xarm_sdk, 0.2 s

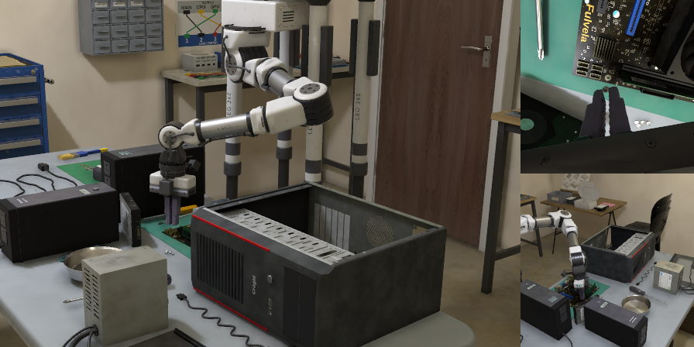R 601 52 52, 5 1 -100, -28 96 0, 7. Base. Camera 1935 1401 731, -75 -60 -28, -63 78 1
arm.set_servo_cartesian([600.5, 51.6, 51.7, -180.0, 3.1, -163.6])
arm.set_gripper_position(51)
base.move(0.0, 0.0, 0.0)

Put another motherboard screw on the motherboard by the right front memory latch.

arm.set_servo_cartesian([599.3, 51.7, 50.5, -179.8, 2.7, -163.6])
arm.set_gripper_position(45)
